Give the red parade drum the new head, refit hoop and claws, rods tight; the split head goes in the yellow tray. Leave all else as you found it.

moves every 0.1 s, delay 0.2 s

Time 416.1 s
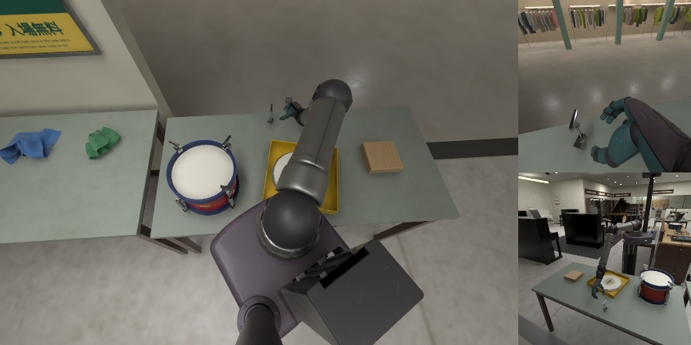C564 R534732445444579526544502590051t515514625i524579625m506580625r491541566l479539559e548618360 E467563

R471540510
R474536509e476544499
R479529508e478538498
R483523507
R485519506t500505500i500495500m500495500
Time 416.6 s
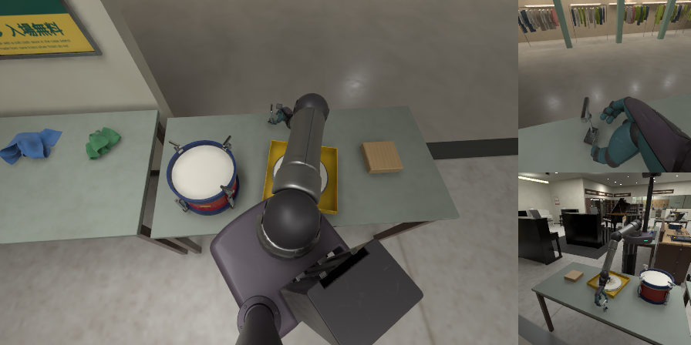C564 R524747449444579525544502590051t515514625i524579625m506580625r491541566l479539559e538635360 E467563

R488515504
R492511503t500505500i500495500m500495500
R495506501t500504500i500495500m500495500
Rt500504500i500495500m500495500
Rt500504500i500495500m500495500
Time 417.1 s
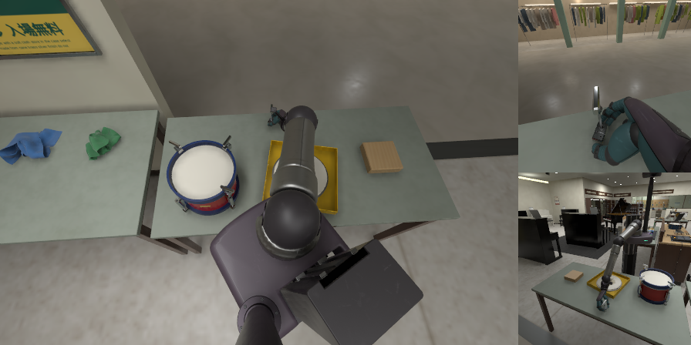C564 R519753451444579526544502590038t515520625i524573625m506573625r491541566l479539559e534644359 E467563

Rt500505500i500495500m500495500
Rt500501500i500499500m500499500
Rt500508498i500497499m500497499l500500499
Rt501515496i499494498m500495497r499500497l500500497
Rt501519495i499492498m500492497l501500497
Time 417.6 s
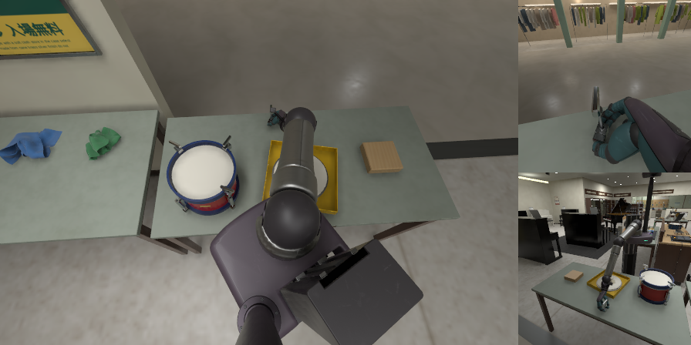C564 R519753451444579526544502590033t515522625i524569626m506570626r491541566l479539559e534644359 E467563

Rt501517496r500500497
Ri499491498m500491497r500500497l501501498
Rl501501498
Rr500500497l500500498
R500498499l500500498
R500492499r500501497l500500498
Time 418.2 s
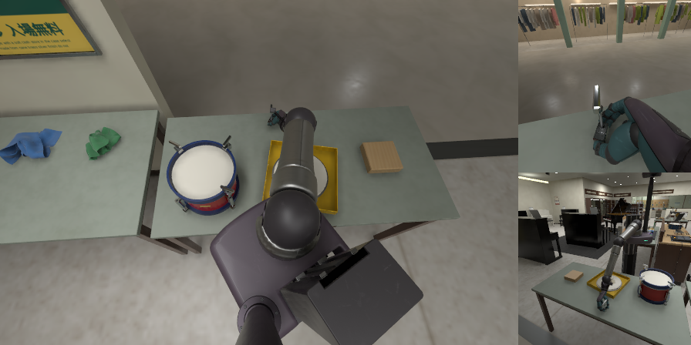C564 R519753451444579526544502590031t515523624i524569625m506569625r490541560l479540554e534644359 E467563

R500486499
R500479499r500501498l500501498
R500475499
R500474499
R500475499t502517496r499501499l500501499
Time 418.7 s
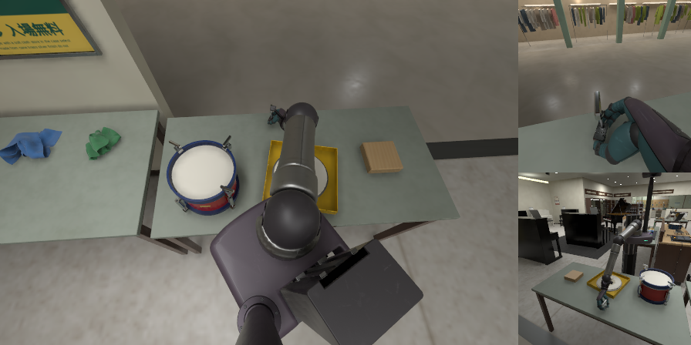C564 R519748451444579526544502590031t515523624i524569625m506569625r490541557l478541551e534638360 E467563

R500480498
R500485498
R500489498
R500489499
R500484499
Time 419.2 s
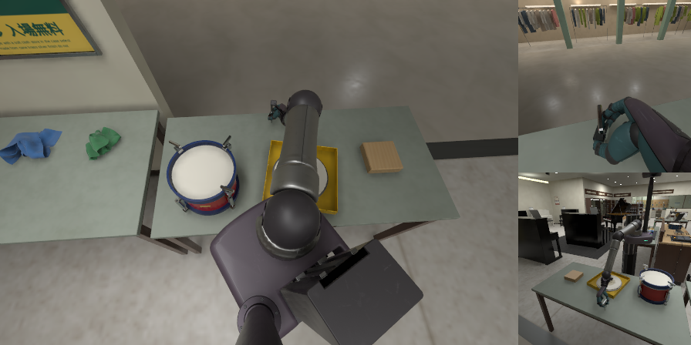C564 R519741451444579526544502590031t516523624i524569625m506569625r490542556l478542551e535629362 E467563

R499480499
R499483499
hold
hold
R500498498
